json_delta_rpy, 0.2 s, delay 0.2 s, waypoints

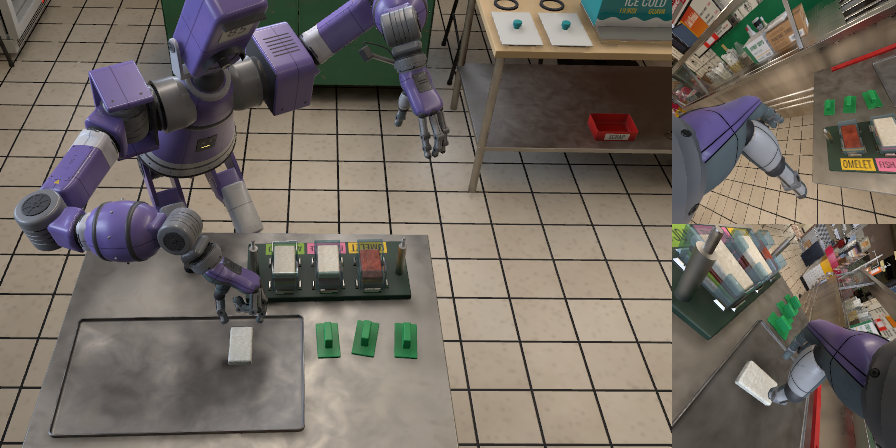R 589 -150 904, 32 -17 -93, 46 89 0, 35, tips 15 12 124, 15 81 125, 7 44 74, -10 40 66. L 500 294 1132, 0 0 -100, -100 0 0, 96, tips 15 12 123, 21 -106 124, 4 -106 125, -13 -107 122. Base. Camera 1419 -445 2019, -61 37 -70, 50 87 3

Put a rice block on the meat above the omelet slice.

{"right": {"position": {"x": 8.9, "y": -12.0, "z": -24.8}, "rotation": {"roll": -0.1, "pitch": -0.2, "yaw": 0.0}, "thumb": {"thumb_x": -0.1, "thumb_y": 0.0, "thumb_z": 0.0}, "index": {"index_x": 0.1, "index_y": 0.5, "index_z": 0.0}, "middle": {"middle_x": 0.0, "middle_y": 0.1, "middle_z": -0.5}, "ring": {"ring_x": 0.0, "ring_y": -0.2, "ring_z": -0.7}}, "left": {"position": {"x": -0.1, "y": 0.3, "z": 0.0}}, "base": {"forward": -0.2, "left": -0.4, "turn_left": 0.0}}
